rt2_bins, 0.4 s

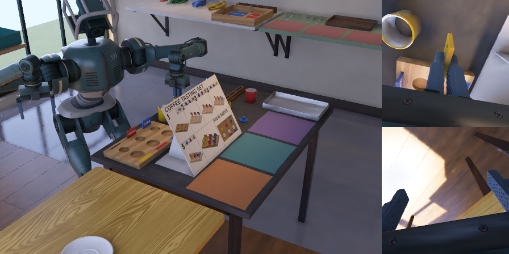R 284 -374 213, -1 -1 -100, 25 97 -1, 110. L 354 257 130, 0 1 -100, 93 37 0, 5. Base. Camera 1945 -839 1007, -71 52 -47, 59 80 0

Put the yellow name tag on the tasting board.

0 128 128 128 128 128 128 0 139 60 127 128 128 128 243 128 128 128
